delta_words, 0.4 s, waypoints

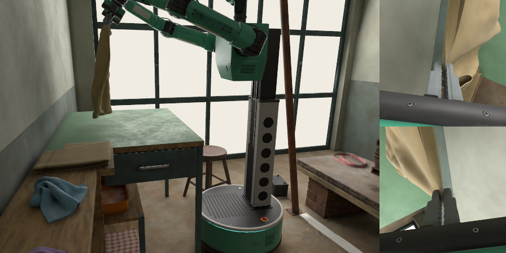R -526 -147 1791, -53 84 -14, -80 -54 -24, 5. L -441 -146 1512, -52 84 -14, 81 54 22, 5. Base. Camera 1225, 0 25 97, 100 -1 0

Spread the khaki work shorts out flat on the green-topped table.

R left 61 down 8 near 15 tipnear 1 tipleft 6 open 2 L left 62 down 9 near 19 tipnear 2 tipleft 6 open 1 B500500500
